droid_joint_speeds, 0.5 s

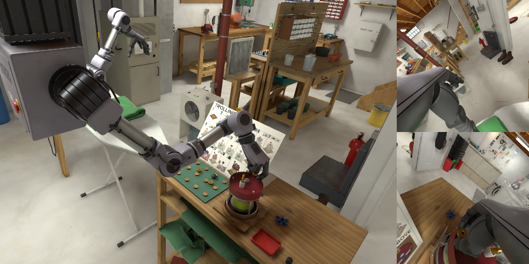R joints 34 11 73 -28 -101 76, 558 -467 157, -1 0 -100, 1 -100 0, 23, tips 15 28 124, 22 65 125, 5 67 125, -12 42 57, -27 39 52. L joints 53 27 97 28 -112 3, 593 424 416, 0 0 -100, -100 0 0, 96, tips 15 12 123, 26 -105 124, 5 -106 125, -16 -106 122, -40 -102 103. Torso joints 804. Base. Camera -188 -869 805, 61 61 -51, 73 -68 7

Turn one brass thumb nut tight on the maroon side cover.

[0.00, 0.00, 0.01, 0.00, 0.01, -0.01, 0.84, 0.002, 0.018, -0.003, 0.001, -0.007, -0.002, 0.000, -0.007, -0.003, 0.000, -0.003, 0.011, 0.001, -0.001, 0.009, 0.00, 0.00, 0.00, 0.00, 0.00, 0.00, 0.00, 0.000, 0.000, 0.000, 0.000, 0.000, 0.000, 0.000, 0.000, 0.000, 0.000, 0.000, 0.000, 0.000, 0.000, 0.000, 0.000, 0.000, 0.000, 0.000]
